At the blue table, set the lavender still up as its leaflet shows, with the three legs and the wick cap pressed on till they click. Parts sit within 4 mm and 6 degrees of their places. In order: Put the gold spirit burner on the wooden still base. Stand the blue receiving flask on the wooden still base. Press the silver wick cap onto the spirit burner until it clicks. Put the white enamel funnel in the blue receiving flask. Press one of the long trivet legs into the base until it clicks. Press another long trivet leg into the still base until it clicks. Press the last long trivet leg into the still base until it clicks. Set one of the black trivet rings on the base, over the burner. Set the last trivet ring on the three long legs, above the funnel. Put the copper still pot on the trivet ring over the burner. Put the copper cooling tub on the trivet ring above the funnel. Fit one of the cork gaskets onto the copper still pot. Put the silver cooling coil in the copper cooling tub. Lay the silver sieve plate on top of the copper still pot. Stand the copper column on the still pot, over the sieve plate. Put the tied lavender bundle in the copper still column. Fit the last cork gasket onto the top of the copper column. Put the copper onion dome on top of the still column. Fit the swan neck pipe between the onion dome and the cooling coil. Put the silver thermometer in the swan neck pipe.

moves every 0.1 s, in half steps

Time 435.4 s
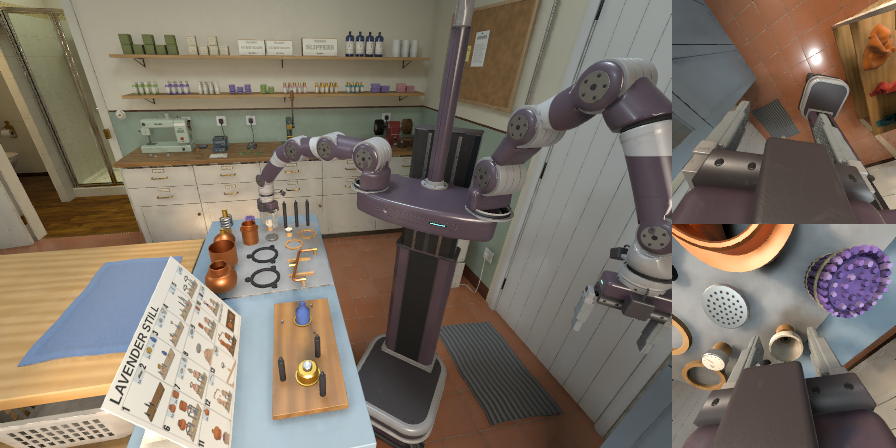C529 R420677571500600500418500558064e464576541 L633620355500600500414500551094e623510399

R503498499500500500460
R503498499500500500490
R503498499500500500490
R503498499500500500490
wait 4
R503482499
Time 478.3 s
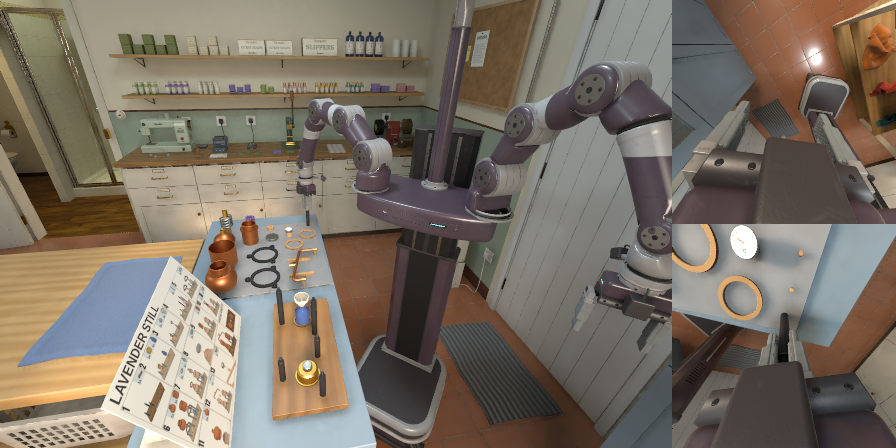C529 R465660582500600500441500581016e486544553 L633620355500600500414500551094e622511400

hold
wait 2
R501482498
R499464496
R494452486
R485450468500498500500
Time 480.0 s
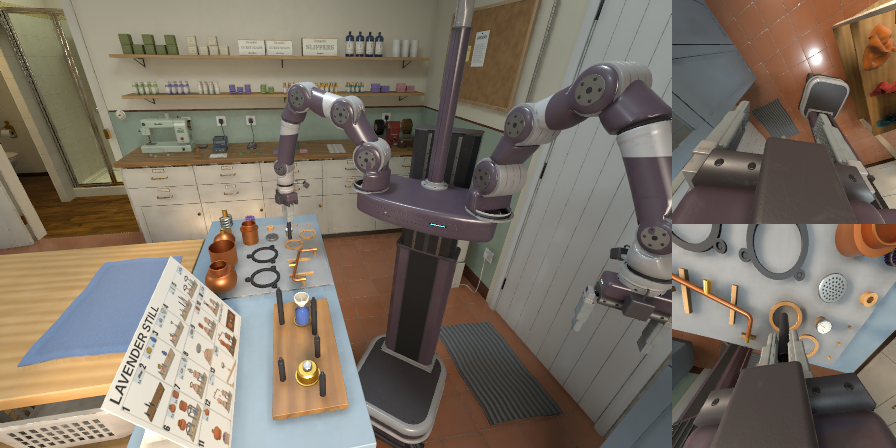C529 R449650530500600501435500576016e471527520 L633620355500600500414500551094e622511400

R501500383497496501500
R508500383497496501500
R514500383498494499500
R518500382498494499500
R524500384498494499500
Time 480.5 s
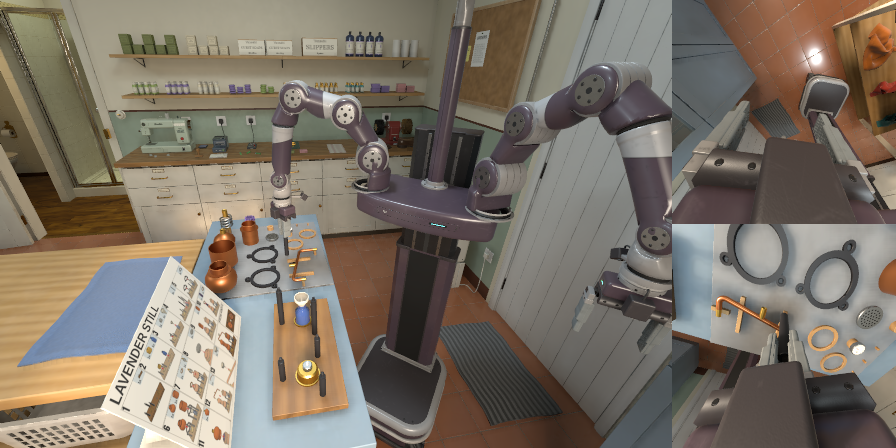C529 R451650500500600501431499573016e468525498 L633620355500600500414500551094e622511400

R530500386
R534500387498496499500
R539500389498494499500
R546500393498494499500
R552500395498494499500
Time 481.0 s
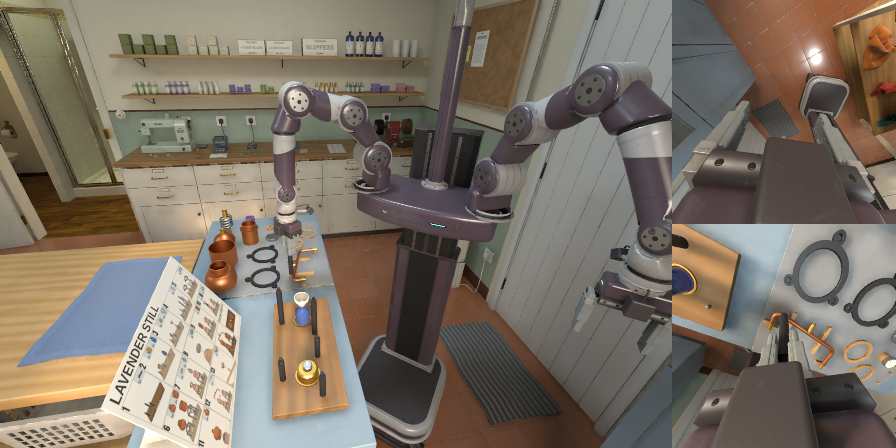C529 R459650473500600500428500570016e472525475 L633620355500600500414500551094e622511400

R558498397498494499500
R559498401500494500500
R559498412500496500500
R553496425500496500500
R540496446500496500500
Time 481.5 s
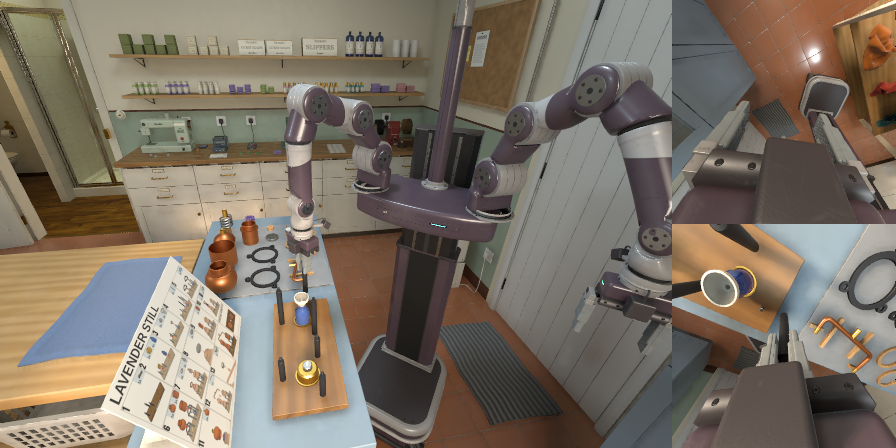C529 R476651447500600500425500566016e483525454 L634620355500600500414500551094e622511400

R525498466
R509498484
R501498496e509502499
Re506502502
hold
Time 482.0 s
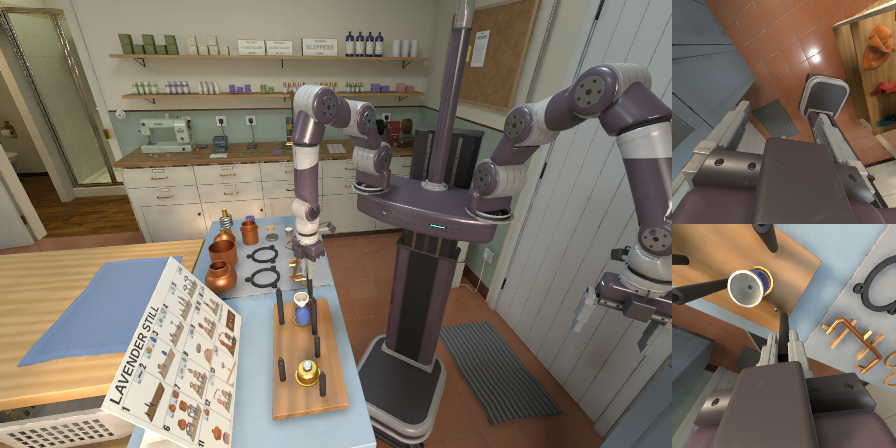C529 R479651442500600500424500566016e486525451 L634621355500600501414500551094e622512401

hold
hold
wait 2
R501498504
hold
hold
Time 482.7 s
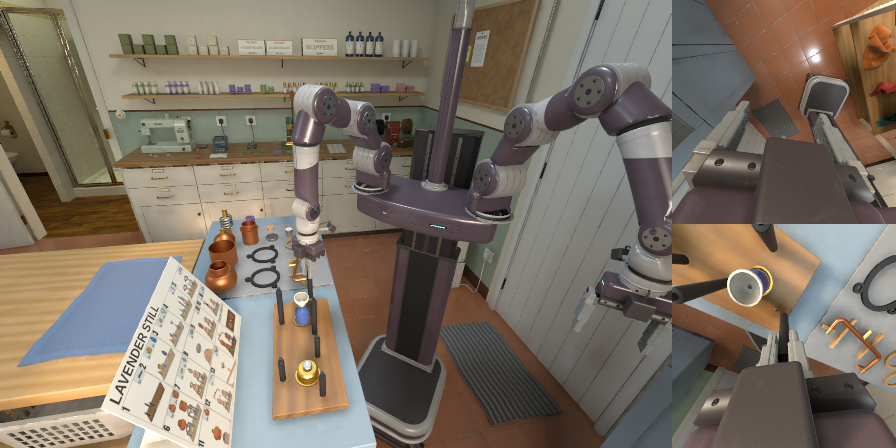C529 R479651442500600500424500566016e486525451 L634620355500600501414500551094e622512401

hold
R499500502
hold
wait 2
R502502488
R503506476
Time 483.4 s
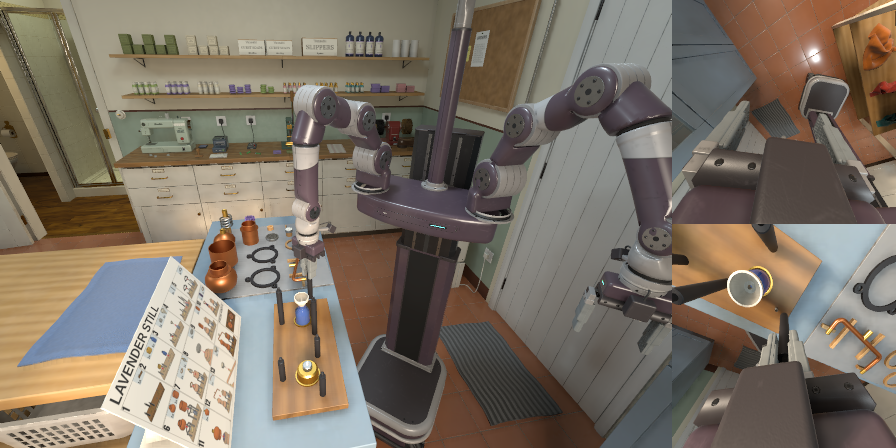C529 R479651442500600500425500566016e486525450 L634620355500600500414500551094e622512401

R505514477
R503520484
R502522494
R500520500
R499518504
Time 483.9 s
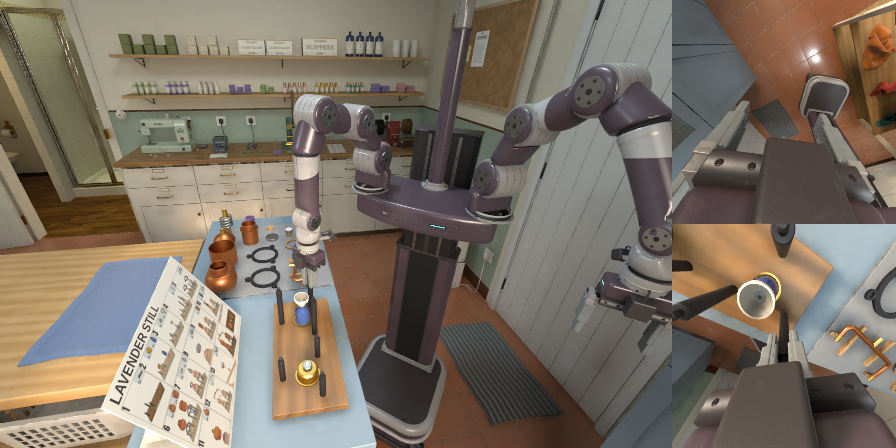C529 R480656438500600500424500566016e486530446 L634620355500600501414500551094e622511401

R499518504
R499520502
R499524502
hold
R499524502
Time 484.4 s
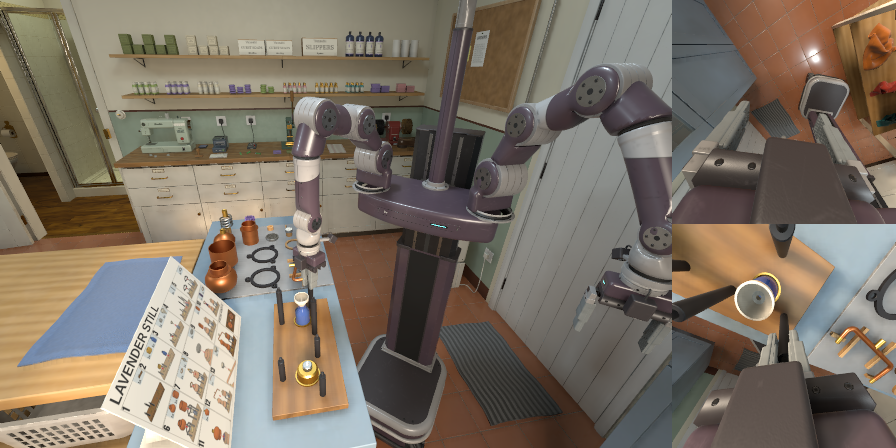C529 R480657438500600500424500566016e486532445 L634620355500600500414500551094e622512400

hold
hold
R499516502
R499508502
R499500502
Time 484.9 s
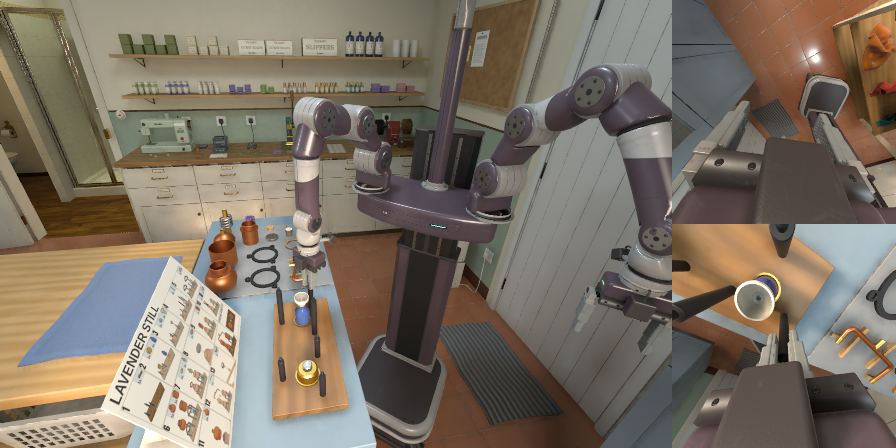C529 R479657438500600500424500566016e486532445 L634621355500600500414500551094e622512401

R499494502e499494497
Re497494495 Le501494496
hold
hold
hold
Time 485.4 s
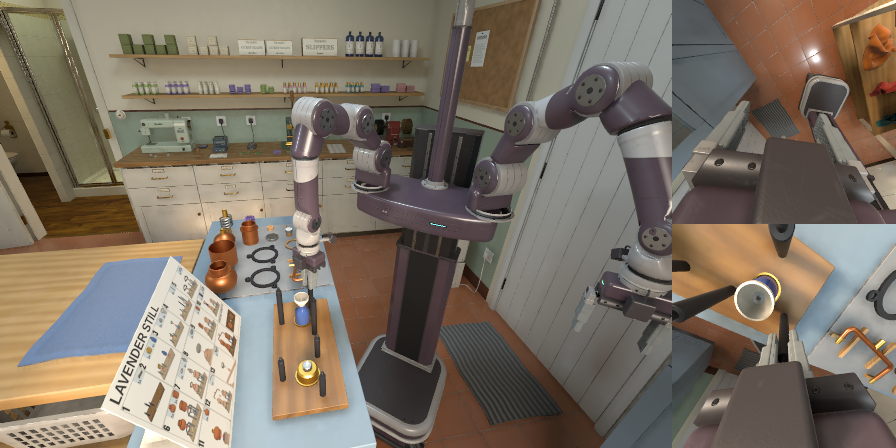C529 R479657438500600500424500566016e485531445 L634620355500600500414500551094e622511400

R501494503500500500514
hold
hold
hold
hold
hold
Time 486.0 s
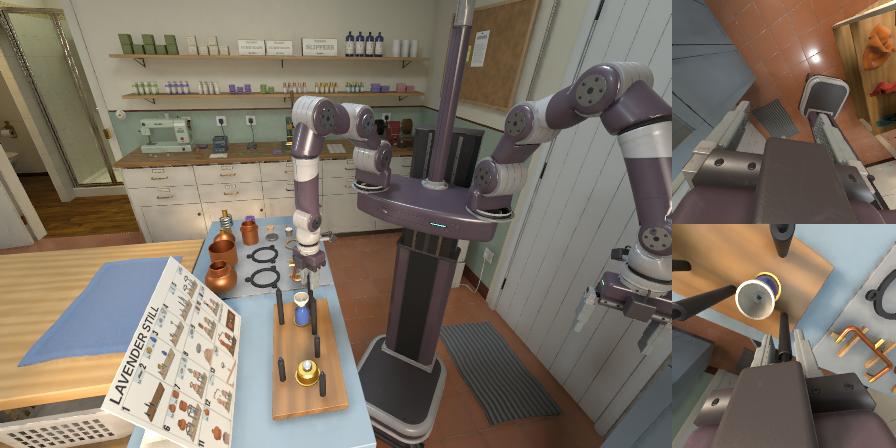C529 R480657438500600500424500565030e486531445 L634620355500600501414500551094e622511400

R499482502
R499460502
R497436503
R493424508
R477440520
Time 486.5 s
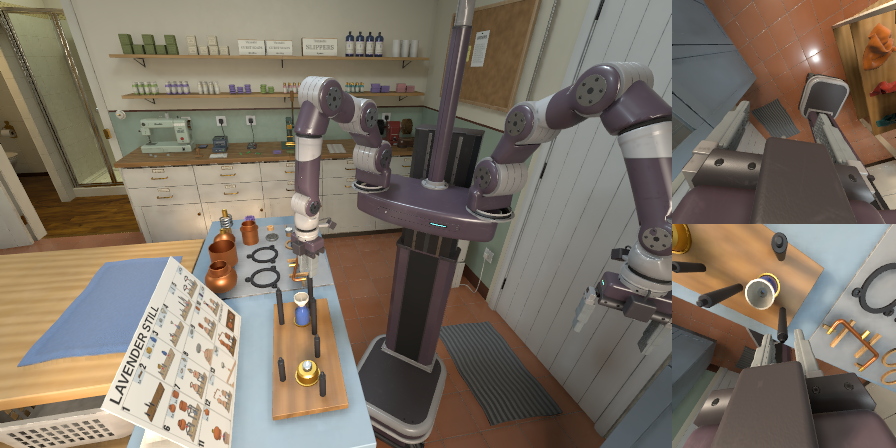C529 R478643438499600499424500565030e489520451 L634620355500600501414500551094e622511400

R456470532501498498500
R435506547501496498500
R421532557502496501503
R416546566502496501500
R415548570
